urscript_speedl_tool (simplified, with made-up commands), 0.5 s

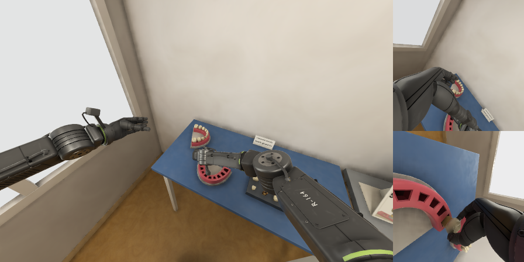R 37 660 502, 46 68 57, -89 33 32, 18, tips 13 17 105, 13 58 106, 5 38 52, -9 35 47, -18 35 43. L -179 310 379, 91 26 32, 39 -29 -87, 81, tips 13 10 103, 18 -89 104, 3 -89 105, -11 -90 102, -24 -88 86. Base. Camera 739, 0 67 74, 100 0 0

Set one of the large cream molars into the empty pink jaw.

right: speedl(in_tool([0.015, 0.008, 0.014, 0.00, 0.00, 0.00]), a=5)
right: rq_move(245)
right: set_thumb([0.000, 0.000, 0.000])
right: set_index([0.000, 0.000, 0.000])
right: set_middle([0.000, 0.000, 0.000])
right: set_ring([0.000, 0.000, 0.000])
right: set_little([0.000, 0.000, 0.000])
left: speedl(in_tool([0.000, 0.000, 0.000, 0.00, 0.00, 0.00]), a=5)
left: rq_move(0)
left: set_thumb([0.000, 0.000, 0.000])
left: set_index([0.000, 0.000, 0.000])
left: set_middle([0.000, 0.000, 0.000])
left: set_ring([0.000, 0.000, 0.000])
left: set_little([0.000, 0.000, 0.000])
set_base([0.000, 0.000, 0.000])
